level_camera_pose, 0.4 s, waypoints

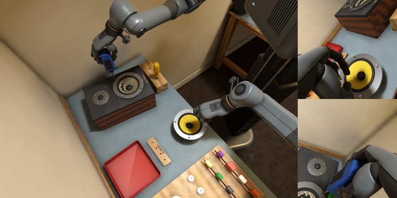R -226 591 525, -2 100 0, -99 -2 -16, 36, tips 17 23 123, 26 75 125, 6 76 125, -14 68 121. L 181 769 324, -1 100 0, 99 1 11, 4, tips 17 -32 107, 25 -61 109, 6 -44 75, -13 -41 67. Base. Camera 928, -7 87 48, 100 9 0
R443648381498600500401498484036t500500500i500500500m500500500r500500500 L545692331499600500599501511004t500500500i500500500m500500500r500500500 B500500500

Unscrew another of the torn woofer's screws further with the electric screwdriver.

R443649382499600501401499484021t504530490i498480495m500488497 L545692331499600499599501511004i499500500
